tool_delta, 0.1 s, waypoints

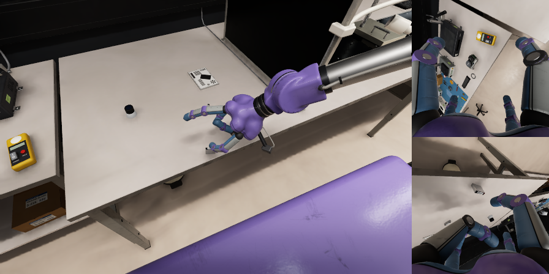R 32 512 404, -62 77 14, -77 -63 7, 55, tips 0 35 123, 45 0 179, 0 109 179, -45 0 179. L -557 240 188, -38 82 42, 92 34 19, 195, tips 0 110 179, 110 0 179, 0 -110 179, -110 0 179. Camera 601, 0 80 60, 100 0 0

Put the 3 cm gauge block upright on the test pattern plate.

R524493539495514496501t500500500i500500500m500500500r500500500 L501500500500500500500
